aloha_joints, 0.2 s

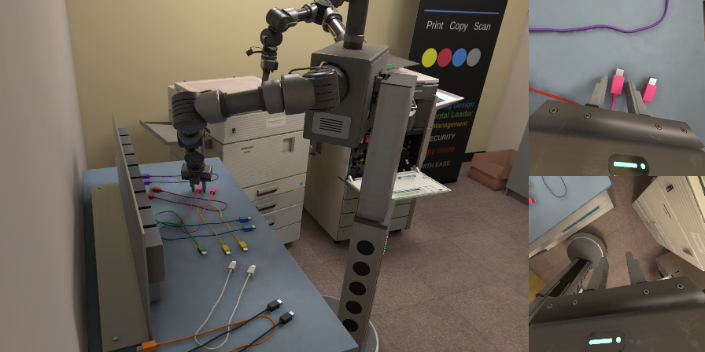R joints 127 46 -121 118 -72 18 129, 481 -319 349, 8 5 -100, 50 -87 0, 32. L joints 78 23 -122 85 -29 -4 80, 550 118 16, 14 -38 -92, -94 -35 0, 32. Torso joints 875. Base. Camera -236 1401 789, 34 -84 -43, -92 -40 6
[1.361, 0.408, -2.123, 1.477, -0.510, -0.073, 1.390, 0.30, 2.222, 0.798, -2.106, 2.053, -1.251, 0.314, 2.257, 0.29, 0.875, 0.000, 0.000, 0.000]

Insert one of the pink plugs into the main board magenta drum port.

[1.360, 0.408, -2.122, 1.475, -0.510, -0.072, 1.389, 0.00, 2.222, 0.798, -2.106, 2.052, -1.251, 0.314, 2.257, 0.29, 0.875, 0.000, 0.000, 0.000]
